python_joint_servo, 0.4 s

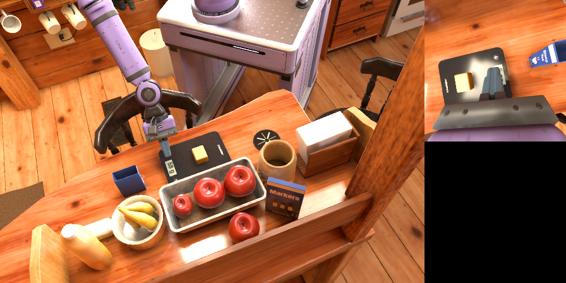R joints 33 61 48 114 -144 14 -93, 867 46 108, 48 43 -76, 67 -75 1, 0. Camera 1341 506 1062, -48 -30 -82, -42 91 -8
arm.servo_j([0.568, 1.073, 0.832, 1.982, -2.521, 0.247, -1.630])
arm.gripper.move(0.000)

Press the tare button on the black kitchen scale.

arm.servo_j([0.564, 1.092, 0.831, 1.963, -2.513, 0.251, -1.642])
